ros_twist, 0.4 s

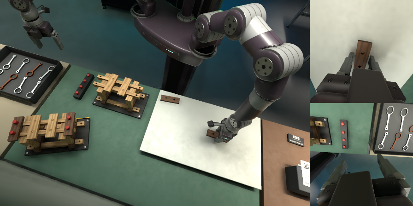R 510 -395 225, 0 0 -100, 64 -77 0, 94. L 214 502 12, 0 0 -100, 93 37 0, 48. Base. Camera 650 388 819, -38 -28 -88, -67 74 5

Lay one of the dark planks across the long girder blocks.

right_twist: {linear: {x: 0.000, y: 0.000, z: 0.000}, angular: {x: 0.00, y: 0.00, z: 0.00}}
right_gripper: {position: 0.094}
left_twist: {linear: {x: 0.000, y: 0.000, z: 0.000}, angular: {x: 0.00, y: 0.00, z: 0.00}}
left_gripper: {position: 0.032}
cmd_vel: {linear: {x: 0.000, y: 0.000}, angular: {z: 0.000}}
